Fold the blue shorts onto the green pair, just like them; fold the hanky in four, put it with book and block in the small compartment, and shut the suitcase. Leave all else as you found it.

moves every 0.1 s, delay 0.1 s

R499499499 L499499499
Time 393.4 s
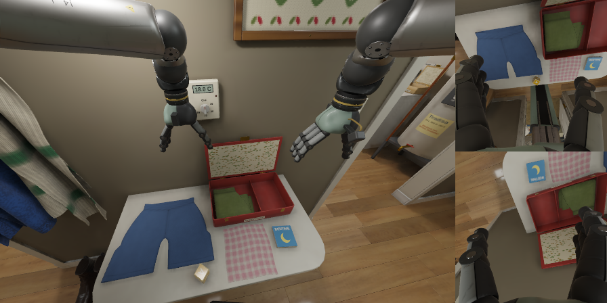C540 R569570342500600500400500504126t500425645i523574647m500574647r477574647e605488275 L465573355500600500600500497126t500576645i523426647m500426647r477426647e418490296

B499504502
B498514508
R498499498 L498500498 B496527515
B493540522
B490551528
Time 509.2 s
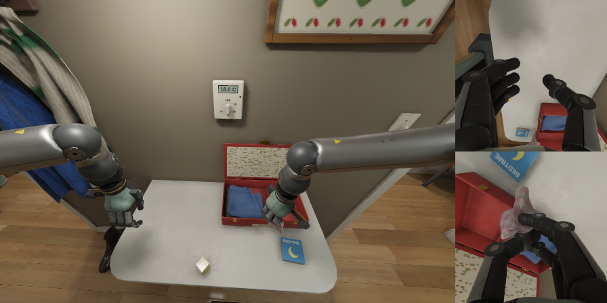C539 R544631326501600510421506440000t500504638i523492640m500516649r477492639e609531304 L422619318500600500503500600034t500526645i523475647m500475647r477475646e366532276

R519498516503486498500
R520500516503486498500r500499500
R519500517504485497500t500515489
R519499518504485497500
R518499518503486497500
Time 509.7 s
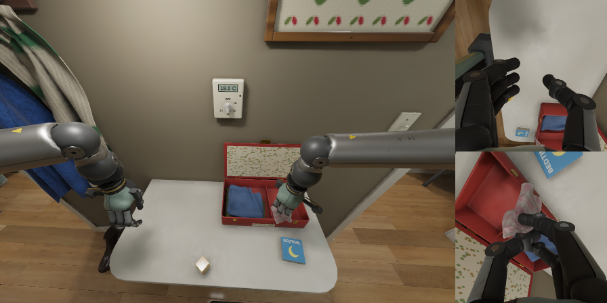C539 R554631335501599516440513421000t500504638i523492640m500516649r477491639e616531299 L422619318500600500503500600034t500526645i523475647m500475647r477475646e366532276

R518499519504487497500
R516499519504487497500
R514499519504488497500
R512500519504489497500
R509500518504490498500
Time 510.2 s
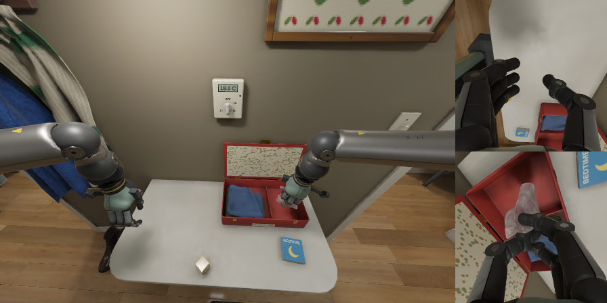C539 R563631346502597522462521410000t500504638i523492640m500517649r477491639e620532296 L422619318500600500503500600034t500526645i523475647m500475647r477475646e366532276

R507500518505492498500
R506502518505493498500
R505504517505493498500m500472488
R505506517505493498500
R504507518505493497500
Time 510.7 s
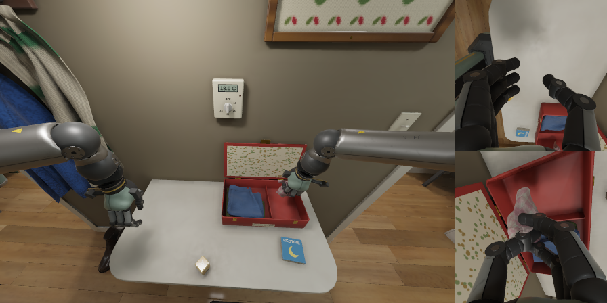C539 R566632357501595530478530407000t500504638i523492640m500517649r477491639e621533295 L422619318500600500503500600034t500526645i523475647m500475647r477475646e366532276

R504509519505494497500
R504511518506494497500
R504512517506494498500
R503512518506495498500
R503513518506496498500
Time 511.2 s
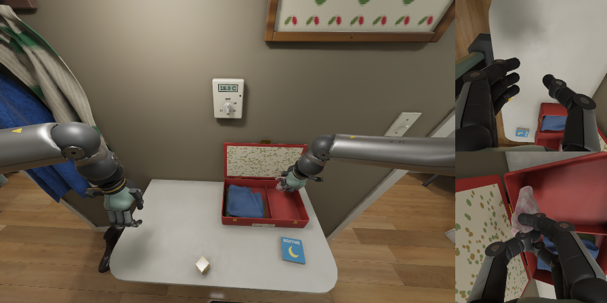C540 R568637367502592539491539409000t500504638i523492640m500517649r477491639e620538297 L422619318500600500503500600034t500526645i523475647m500475647r477475646e366532276

R502513519506497498500
R502510515505498498500
R501505506503499499500
hold
Rt500515490
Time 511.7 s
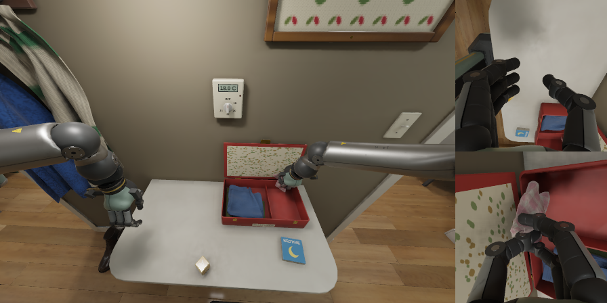C540 R569643376502588547497547412000t500505638i523492640m500517649r477491639e618542300 L422619318500600500503500600034t500526645i523475647m500475647r477475646e366532276

hold
hold
Ri500498499
R499499500
Rm500471488
Ri500499500r500499500
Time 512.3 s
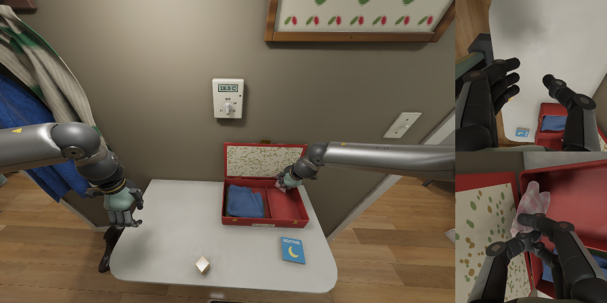C540 R569643376502588547496547412000t500505638i523491639m500517649r477491639e618542300 L422619318500600500503500600034t500526645i523475647m500475647r477475646e366532276

hold
Rt500515489
hold
R500500498501500500500
R500502498503500500500
R501505497505500500500
R501506497506499500500i500499500
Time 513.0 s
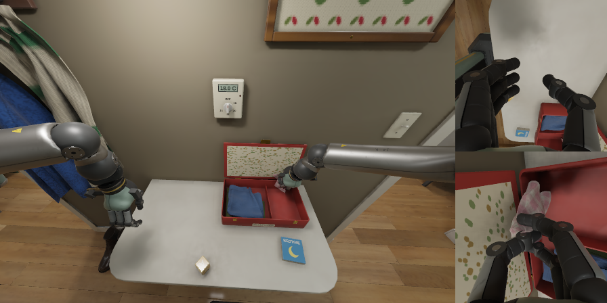C540 R569644376502587550496550413000t500506638i523491639m500517649r477490639e618543300 L422619318500600500503500600034t500526645i523475647m500475647r477475646e366532276

R501506497506499500500m500470488
R500506496506500500500r500499500
R500507496506500500500t500515490
R500508496506500500500t500516489i500499499e506514494
R501508495506500500500m500470487r500499500e507515493
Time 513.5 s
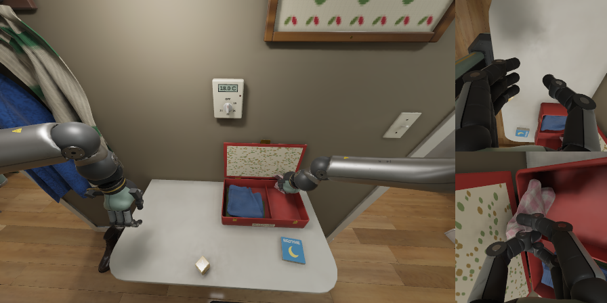C540 R569648375502581559497559419000t500505639i523490640m500517650r477489639e621546297 L422619318500600500503500600034t500526645i523475647m500475647r477475646e366532276

R501508495505500500500i500498500m500469487e505512495
R500508494505500500500t500516488r500499500e504512495
R500508494505500500500t500517488i500498500m500468487e505512495
R501509492504500500500r500498500e506514493
R501508492504500500500m500467486r500498499e505513493
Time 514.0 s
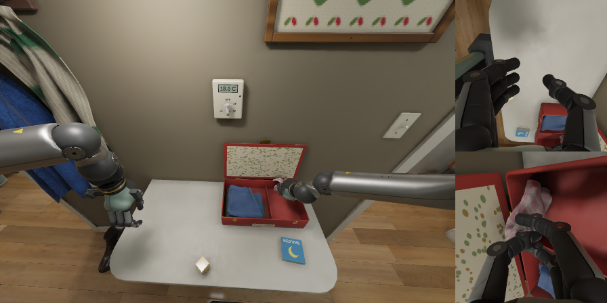C540 R569653372502575566497566425000t500506639i523488640m500517650r477488639e625554294 L422619318500600500503500600034t500526645i523475647m500475647r477475646e366532276

R500508492504500500500t500519487i500498499m500466486r500497499e503511495
R500508492503500500500i500498499e503509496
R500508492502500500500
R500508492m500465485
R500508493
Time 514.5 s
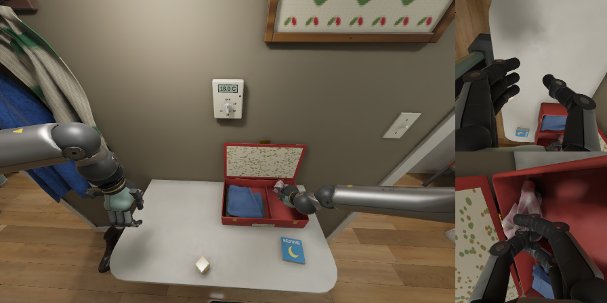C539 R569658368502572570497570428000t500506641i523486639m500518651r477486638e627559291 L422619318500600500503500600034t500526645i523475647m500475647r477475646e366532276

R500507493
R500507493e501509497
R500507493e503512494
R500506493e502510495
R500505494m500464485
